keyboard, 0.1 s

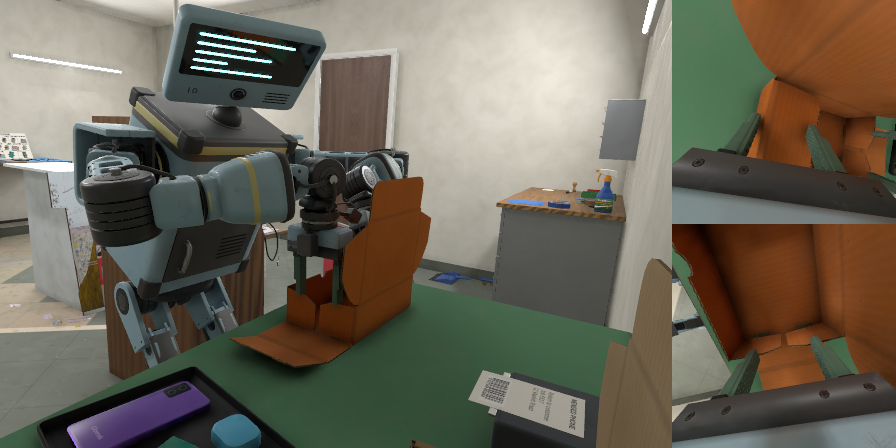R -20 276 736, 2 100 -1, 83 -2 -56, 72. L 111 275 901, 27 83 -50, -54 -30 -79, 64. Base. Camera 358, 1 20 98, 100 -4 0

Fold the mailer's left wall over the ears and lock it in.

L> a1 f6 s1 i3 l2
